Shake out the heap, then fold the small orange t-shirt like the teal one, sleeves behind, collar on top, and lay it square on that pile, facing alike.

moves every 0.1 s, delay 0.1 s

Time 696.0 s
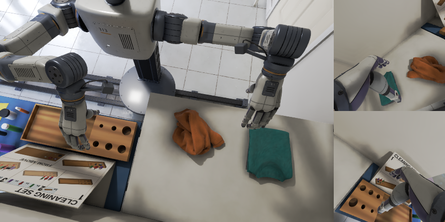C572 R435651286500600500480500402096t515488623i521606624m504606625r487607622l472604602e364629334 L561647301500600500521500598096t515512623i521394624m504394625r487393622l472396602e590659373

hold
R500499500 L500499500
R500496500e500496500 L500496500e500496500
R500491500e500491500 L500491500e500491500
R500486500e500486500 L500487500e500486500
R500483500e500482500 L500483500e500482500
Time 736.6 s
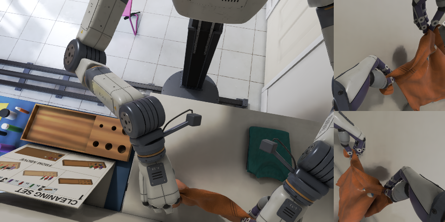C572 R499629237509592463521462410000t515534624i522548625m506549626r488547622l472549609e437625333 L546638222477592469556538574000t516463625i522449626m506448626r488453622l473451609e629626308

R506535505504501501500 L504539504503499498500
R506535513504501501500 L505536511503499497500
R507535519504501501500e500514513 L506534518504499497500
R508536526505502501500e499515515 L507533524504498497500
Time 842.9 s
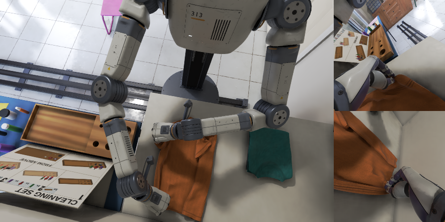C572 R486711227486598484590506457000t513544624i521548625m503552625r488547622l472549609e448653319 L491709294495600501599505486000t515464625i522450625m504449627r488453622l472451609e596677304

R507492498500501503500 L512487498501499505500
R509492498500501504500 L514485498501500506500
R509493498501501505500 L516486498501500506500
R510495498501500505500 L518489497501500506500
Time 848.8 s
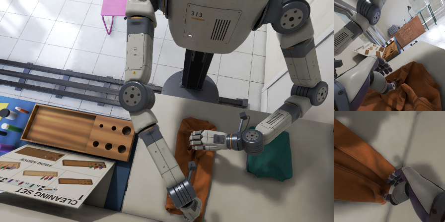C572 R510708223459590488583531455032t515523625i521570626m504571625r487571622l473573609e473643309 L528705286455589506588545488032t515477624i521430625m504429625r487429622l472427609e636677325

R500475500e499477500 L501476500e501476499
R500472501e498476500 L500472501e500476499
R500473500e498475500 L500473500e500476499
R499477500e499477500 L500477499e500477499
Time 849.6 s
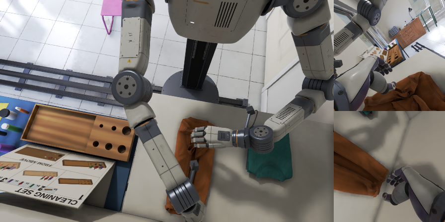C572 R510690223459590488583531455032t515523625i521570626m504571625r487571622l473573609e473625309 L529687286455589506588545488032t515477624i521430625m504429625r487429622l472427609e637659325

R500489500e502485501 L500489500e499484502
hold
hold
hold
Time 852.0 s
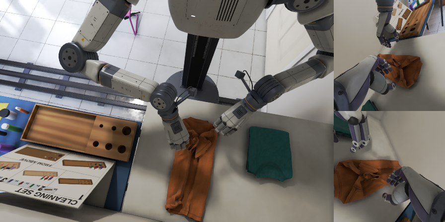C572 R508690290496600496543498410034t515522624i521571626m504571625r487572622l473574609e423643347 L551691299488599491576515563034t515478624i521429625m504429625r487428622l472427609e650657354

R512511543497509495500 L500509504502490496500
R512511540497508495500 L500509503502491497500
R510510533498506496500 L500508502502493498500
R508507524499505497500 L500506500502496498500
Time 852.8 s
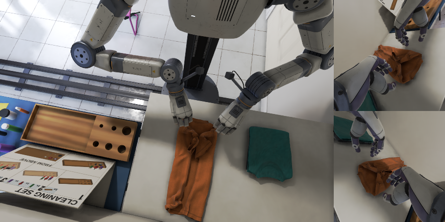C572 R514696309503600492530491405034t515522624i521571626m504571625r487572622l473574609e424653359 L552695301494600494567509574034t515478624i521429625m504429625r487428622l472427609e645663358

hold
R501500495500496500500t500497500i500503500m500504500r500503500l500503500 L501500500
R503500489501491501500 L503500500
R505501482502486501500m500503500 L505501500
R507501477502483501500 L506501501
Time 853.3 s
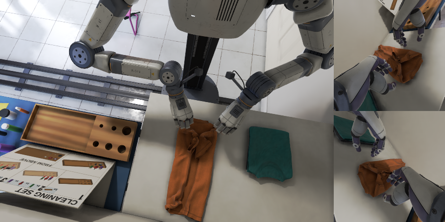C572 R515696305503600493540493409039t515520624i521574626m504574625r487575622l472576609e424651356 L553695301494600493567509574034t515478624i521429625m504429625r487428622l472427609e646662358

R508501474502480501500e499478473 L507500501
R508501472502479501500 L507500501
R508501471502479502500 L507500501
R508502471502480502500 L507501501
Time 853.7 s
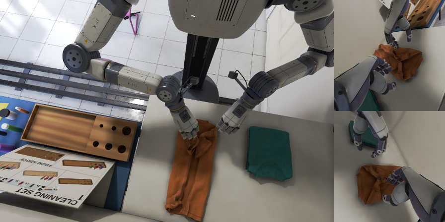C572 R518697295502600497564496423040t515520624i521574626m504575625r487575622l472577609e424642345 L555696301494600494567509574034t515478624i521429625m504429625r487428622l472427609e648659359

R510504470502480501500 L506500501
R509508469502481501500 L506500501500499499500
R509515471501484501500 L505500500
R507521477500487501500 L504500500
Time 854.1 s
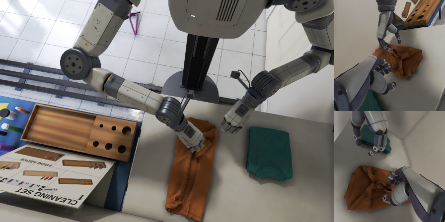C572 R522700283500600500581500442040t515520624i521574626m504575625r487575622l472577609e430635334 L558696302495600493566508574034t515478624i521429625m504429625r487428622l472427609e650658360

R504526487500492500500
R502527494
R500525499
R500520500
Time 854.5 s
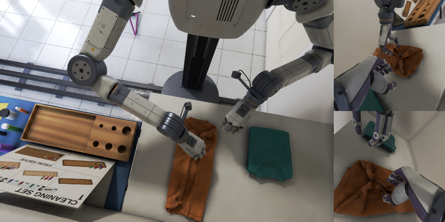C572 R523710279500600500585500448040t515520624i521574626m504575625r487575622l472577609e434638332 L558696302495600493566508574034t515478624i521429625m504429625r487428622l472427609e651657360

R500512500
hold
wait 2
Rt500506500i500494500m500495500r500495500l500496500
hold
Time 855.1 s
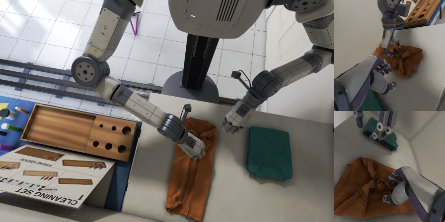C572 R523713279500600500585500448040t515520624i521574626m504574625r487575622l472577609e435640332 L558696302495600493566508574034t515478624i521429625m504429625r487428622l472427609e651657360

Rt500506500i500494500r500495500l500495500
Rt500505500i500494500m500495500r500495500l500495500
Rt500504500i500494500r500495500l500495500
Rt500504500i500494500m500495500r500495500l500495500
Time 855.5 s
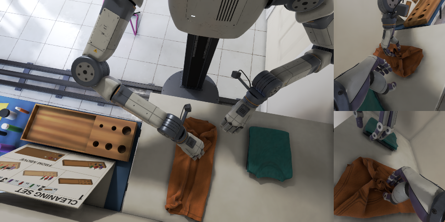C572 R523713279500600500585500447025t515527625i521566626m504568625r487568622l472570609e435640332 L558696302495600493566508574034t515478624i521429625m504429625r487428622l472427609e651657360

Rt500505500i500493500m500495500r500495500l500495500
Ri500493500m500495500r500495500l500495500
Rt500505500i500493499m500495500r500495500l500494500
Rt500505500i500493499m500495500r500495500l500494500
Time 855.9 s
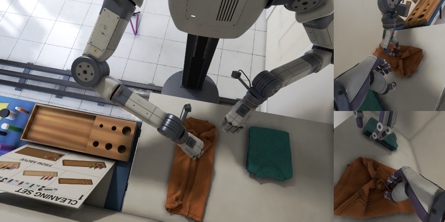C572 R523713279500600500585500447013t515532625i521558626m504562625r487562622l472564609e435640332 L558696302495600493566508574034t515478624i521429625m504429625r487428622l472427609e651657360

Rt500505500i500494500m500495500r500495500l500494500
Rt500505500m500495500r500494500l500494500
Rt500505500i500495499m500495500r500494500l500494500
Rt500505500i500494498m500495500r500494500l501494500
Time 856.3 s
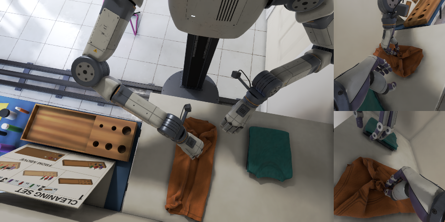C572 R523713279500600500585500447002t515537625i521552626m504556625r487555622l472556609e435640332 L558696302495600493566508574034t515478624i521429625m504429625r487428622l472427609e651657360

Rt500507500m500495500r500494500l501494500
Rt500508499m500495500r500494500
Rm500494500
Rt501512496i499495498m500497498
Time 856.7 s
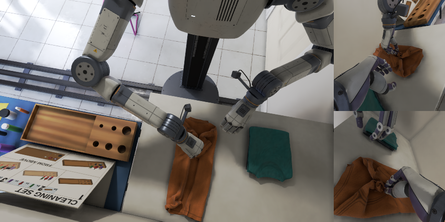C572 R523713279500600500585500447000t514539626i522551626m504551626r487548622l473550610e435640332 L558696302495600493566508574034t515478624i521429625m504429625r487428622l472427609e651657360

Rt503526490i498487495m501494496
Rt505538481i497480491m501491494
Rt506540479i496478490m501489494
hold
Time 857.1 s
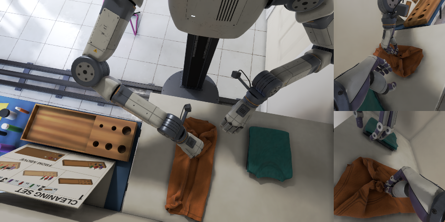C572 R523713279500600500585500447000t514542625i522550626m503551626r487546622l473549609e435640332 L558696302495600493566508574034t515478624i521429625m504429625r487428622l472427609e651657360

hold
Rt507538480
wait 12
R502499499501500501500
R504499497501500502500
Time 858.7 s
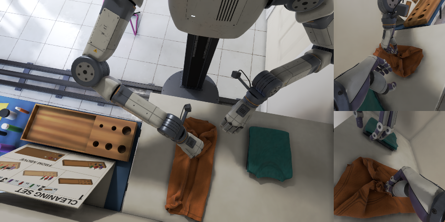C572 R523713279500600500585500447000t513544625i522550625m501551626r487546622l473549609e435639332 L558696302495600493566508574034t515478624i521429625m504429625r487428622l472427609e651657360

R506498495502500503500
R508498494503501504500
R510498493504501506500
R511499492504500506500e520493483
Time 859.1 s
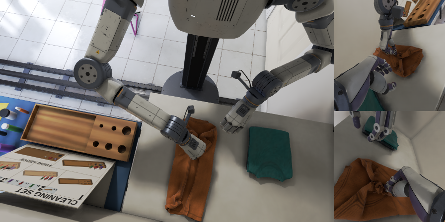C572 R525712277496600503585505447000t513544625i522550625m501551626r487546622l473549609e440638328 L558696302495600493566508574034t515478624i521429625m504429625r487428622l472427609e651657360

R511501492504500507500
R510501492504500507500
R511503494505500508500
R509503493504500508500
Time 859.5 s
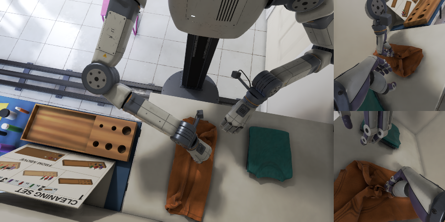C572 R529712275486599509584516448000t513544625i522550625m501551626r487546622l473549609e449636322 L558696302495600493566508574034t515478624i521429625m504429625r487428622l472427609e651657360

R508503495504500506500
R506503496503500505500
hold
hold
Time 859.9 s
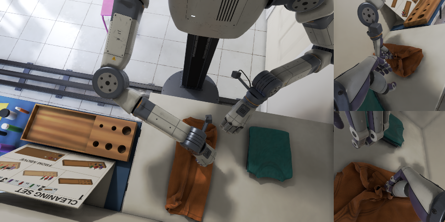C572 R532714273478597514582526449000t513544625i522550625m501551626r487546622l473549609e456636319 L558696302495600493566508574034t515478624i521429625m504429625r487428622l472427609e651657360

hold
hold
hold
R502502499501500501500
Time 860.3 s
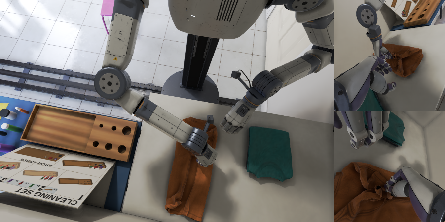C572 R532714273478596514582526449000t513544625i522550626m501551626r487546622l473549609e456636319 L558696302495600493566508574034t515478624i521429625m504429625r487428622l472427609e651657360

R503503498501500503500
R504504497502500504500
R504504496502500503500
R504504497502500503500
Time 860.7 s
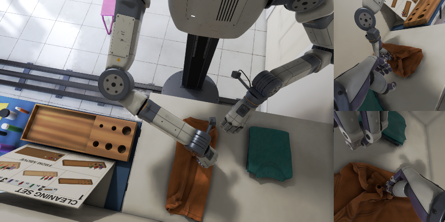C572 R533715272474595516581531450000t513544625i522550626m501551626r487546622l473549609e460636317 L558696302495600493566508574034t515478624i521429625m504429625r487428622l472427609e651657360

R504504498502500503500
R502502498
R501501499
hold
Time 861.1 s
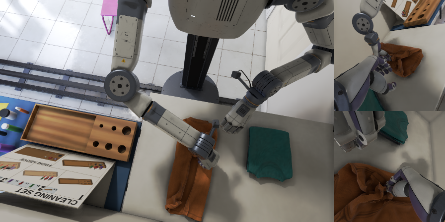C572 R534716271471594518580534450000t513544625i522550626m501551626r487546622l473549609e463636317 L558696302495600493566508574034t515478624i521429625m504429625r487428622l472427609e651657360

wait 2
Rt506537480
Rt505530485i497484493m503493496r500504500l499503500
Rt503507496i499501499m502504499r499513501l497512501
Rt502485500i499517500m501514500r499524502l499520501
Rt501479500i499520501m501515500r500517500l500518500
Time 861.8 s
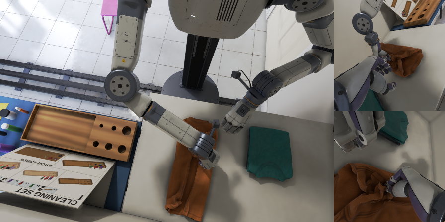C572 R534716271471594518580534450000t513542624i522553627m503556625r487559623l470560610e463636317 L558696302495600493566508574034t515478624i521429625m504429625r487428622l472427609e651657360

Rt502476500i499521499m502515500r501509499
Rt500486500i499514498m501510500r501506498l501507499
Rt500496500i499510498
Rm500504500
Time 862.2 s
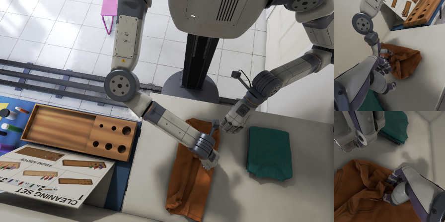C572 R534716271472594518580534450036t515521624i521572624m504571625r487571622l472573610e463636317 L558695302495600493566508574034t515478624i521429625m504429625r487428622l472427609e651657360

Rr500501500
hold
Rt500504499i500504501r500497500l500498500
Rt500508498i500500501m500499500
Rt501513498i500497501m500497500
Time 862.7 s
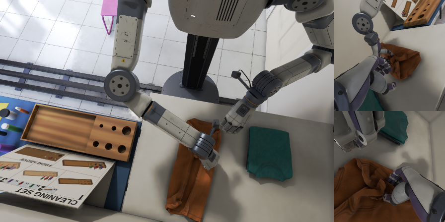C572 R534716271472594518580534450033t515525624i520575624m504572625r487570621l472573609e463636317 L558695302495600493566508574034t515478624i521429625m504429625r487428622l472427609e651657360

Rt501513497i500495500m500496499
Rt501508498i500497500l501499500
Rt500502500m500498500r500498500l501497500
Rt499497502i500501501
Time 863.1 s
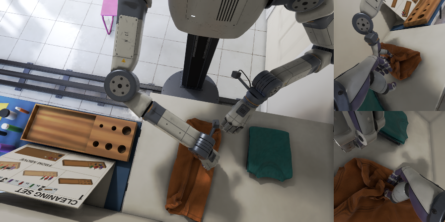C572 R534716271472594518580534450018t516536622i520570624m504568624r488568621l473570609e463636317 L558696302495600493566508574034t515478624i521429625m504429625r487428622l472427609e651657360

Rt499495502m500500501r500498500
Rr500498500l500498500
Rm500499500r500498500l500498500
Rt500498500i501501500m500499500r500498500
hold
R500498500
R500492500499500499500t500498501
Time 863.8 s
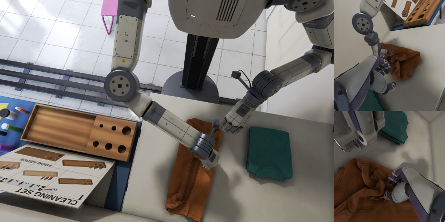C572 R534716271472594518580534450023t515531623i521571625m504567625r488565621l473568610e463636317 L558696302495600493566508574034t515478624i521429625m504429625r487428622l472427609e651657360

R500484500498501498500 L500500500500500501500
R500476500497502496500t500495501i500499501m500502501r500503500l500503500
R499472501496503494500t500493500i500500501m500504500r500507500l500506500e480488500
R495474505496506493500m500504500
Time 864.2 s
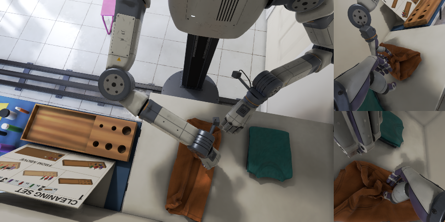C572 R534708271477596515580528447029t515526624i521571626m504569625r488568621l473570610e457633317 L558695302494600493566509574034t515478624i521429625m504429625r487428622l472427609e651657360

R489478511495509493500 L499501500
R481482520495513493500i500500499 L497502501499499500500
R476484527494516493500 L495502501499498501500
R473487532494517493500 L494502501499497501500
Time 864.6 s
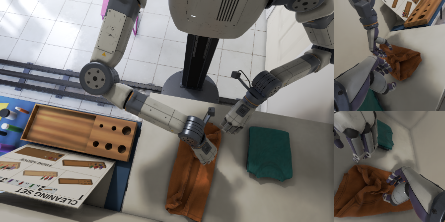C572 R528700278488599510573516433033t515523624i521571625m504572625r488572621l473573610e442631323 L557696302493600493565510575034t515478624i521429625m504429625r487428622l472427609e650658361

R475490533493518493500 L495502500499497500500
R479495532494518494500 L495503500499497500500
R484499530494517495500 L495504500499497501500
R487501528494516496500 L495505500500497501500
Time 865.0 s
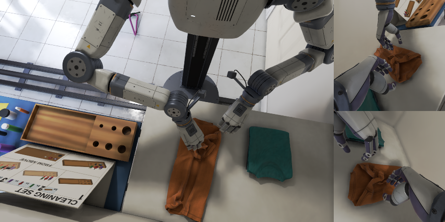C572 R520697290498600502555503417034t515523624i521571625m504572625r488572621l473573610e429637336 L555697302493599491562511578034t515478624i521429625m504429625r487428622l472427609e647661363

R489503528493516497500 L495505500500497501500
R491505528493517497500e493521527 L494506500499497500500
R492507528494517498500 L493507501499497500500
R494508526494516498500 L493507501499497501500
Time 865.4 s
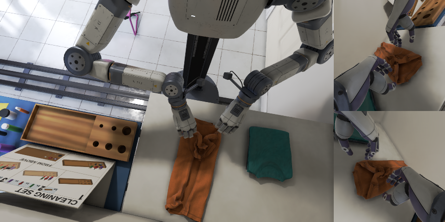C572 R516698301502600493535493407034t515523624i521571625m504572625r488572621l473573610e425646347 L553699302492599490559512580034t515478624i521429625m504429625r487428622l472427609e643665366

R496509524495514499500 L494506500499497501500
R498509519496511499500 L495505500499497501500
R500507514497508499500 L496504500499498500500
R500505507
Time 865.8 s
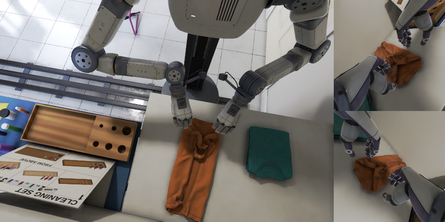C572 R515701308502599487519486403034t515523624i521571625m504572625r488572621l473573610e427653355 L551702302492599489556514582034t515478624i521429625m504429625r487428622l472427609e640667368

hold
hold
hold
R504504498500499501500 L502505496500504500500
R508509496500497501500 L502510492500509500500
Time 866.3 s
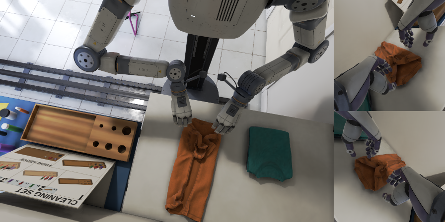C572 R515702309502599486518486403034t515523624i521571625m504572625r488572621l473573610e427654355 L551702302492599489556514582034t515478624i521429625m504429625r487428622l472427609e640667368

R512516493500496500500 L504517488500512500500
R513521492501496500500e509504494 L504521488500513500500
R511525494501497500500e509505496 L504525491500510500500
R507525496500498500500e508506499 L502525494500506501500
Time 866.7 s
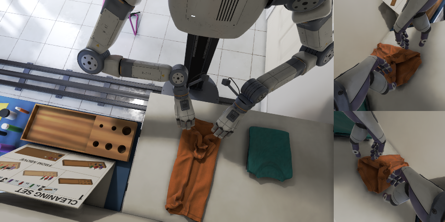C572 R520709306502599487523487404034t515523624i521571625m504572625r488572621l473573610e431656353 L552709298491599490568514572034t515478624i521429625m504429625r487428622l472427609e645662360

R503522499e505507503 L501523498500503501500
R501517500e503505503 L500517499
R500510500 L500510500
L500504500
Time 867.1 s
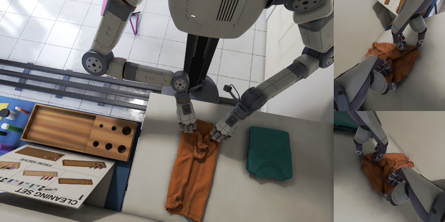C572 R521717306502599487524487404034t515523624i521571625m504572625r488572621l473573610e433658354 L552717297490599490571514569034t515478624i521429625m504429625r487428622l472427609e645663360

hold
hold
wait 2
R500501500 L500501500
R500502500 L500502500
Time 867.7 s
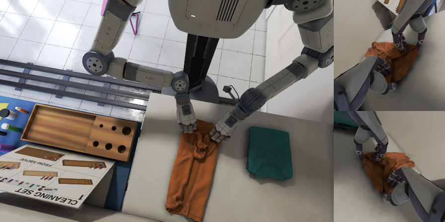C572 R521717306503599487524486404034t515523624i521571625m504572625r488572621l473573610e433658354 L552717297490599490571514569034t515478624i521429625m504429625r487428622l472427609e645663360

R500503500 L500503500
R501503500 L499503499
R501503499 L499504499
R500504499
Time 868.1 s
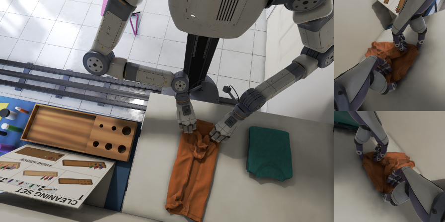C572 R521718306503599487524486404034t514523624i521571625m504572625r488572621l473573610e433658354 L552718296490599490571514569035t515478624i521429625m504429625r487428622l472427609e644663360

Lt500499500
R499503499 L500503499
Rt501499501
hold
Rt502499501
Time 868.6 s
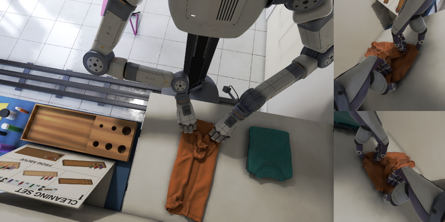C572 R521718306503599487524487404034t514523624i521571625m504572625r488572621l473573610e433658354 L552718297490599490571514569035t515478624i521429625m504429625r487428622l472427609e644663360

R500503500
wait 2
Rt501505500i500496500m500496500r500495500l500496500 Lt501495500i500505500m500505500r500506500l500505500
R500503499
Rt501506500m500496500l500496500 Li500505500r500506500l501505500
Rt500505500i500496500m500495500r500495500l500495500 Lt500496500i500505500m500505500r500506500l501506500
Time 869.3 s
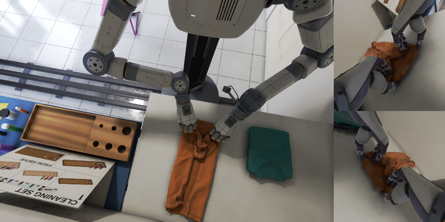C572 R521718306503599487524487404027t515526625i521567625m504568625r488567621l473570610e433658354 L552718297490599490571514569027t515475624i521433625m504433625r487434622l472431610e644663360

Rt500505500l500495500 Lt500496500i500505500m500505500r500506500l500506500
Rt500505500i500496500m500495500r500495500l500495500 L500503499i500505500m500505500r500506500l500506500
Rt500505500i500496500m500495500r500495500l500494500 Lt500496500i500505500m500505500r500506500l500506500
Rt500505500i500496500m500495500r500495500l500494500 Lt500496500i500505500m500505500r500506500l500506500
